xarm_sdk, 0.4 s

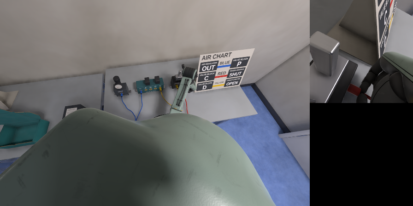R 622 116 884, -10 35 -93, 61 -72 -34, 0, tips 21 44 128, 25 66 131, 8 54 76, -13 52 68. Base. Camera 82 35 1617, 36 25 -90, 57 -82 0
arm.set_servo_cartesian([622.0, 115.9, 883.9, -159.9, -8.0, 37.4])
arm.set_gripper_position(0)
arm.move_thumb(21.3, 44.2, 128.0)
arm.move_index(24.7, 65.8, 130.8)
arm.move_middle(8.1, 53.6, 75.9)
arm.move_ring(-13.5, 51.9, 67.7)
base.move(0.0, 0.0, 0.0)

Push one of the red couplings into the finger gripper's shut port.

arm.set_servo_cartesian([620.7, 115.9, 884.7, -160.0, -8.1, 37.5])
arm.move_thumb(24.2, 59.5, 119.8)
arm.move_index(28.7, 49.0, 120.4)
arm.move_middle(8.1, 53.7, 75.8)
arm.move_ring(-13.5, 52.0, 67.8)
base.move(0.1, 0.0, 0.0)
